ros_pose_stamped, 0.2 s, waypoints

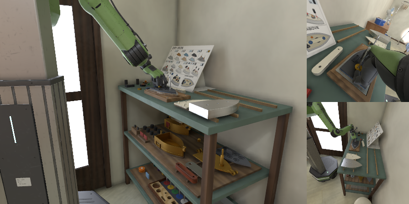R 338 -503 836, 17 -23 -96, -76 -65 2, 11, tips 17 28 107, 18 64 107, 6 44 65, -10 41 57. Base. Camera -768 -402 1050, 96 -5 -26, -6 -100 -1
pose: {position: {x: 0.3384, y: -0.5032, z: 0.8358}, orientation: {x: 0.899, y: -0.413, z: 0.129, w: 0.071}}
gripper: {position: 0.0114}
thumb: {thumb_x: 0.0166, thumb_y: 0.0279, thumb_z: 0.1068}
index: {index_x: 0.0180, index_y: 0.0645, index_z: 0.1074}
middle: {middle_x: 0.0062, middle_y: 0.0441, middle_z: 0.0654}
ring: {ring_x: -0.0104, ring_y: 0.0413, ring_z: 0.0574}
base: {forward: 0.0000, left: 0.0000, turn_left: 0.000}

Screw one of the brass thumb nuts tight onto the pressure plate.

pose: {position: {x: 0.3383, y: -0.5052, z: 0.8358}, orientation: {x: 0.983, y: -0.108, z: 0.144, w: 0.046}}
gripper: {position: 0.0158}
thumb: {thumb_x: 0.0163, thumb_y: 0.0248, thumb_z: 0.1073}
index: {index_x: 0.0173, index_y: 0.0668, index_z: 0.1072}
middle: {middle_x: 0.0062, middle_y: 0.0444, middle_z: 0.0651}
ring: {ring_x: -0.0104, ring_y: 0.0415, ring_z: 0.0577}
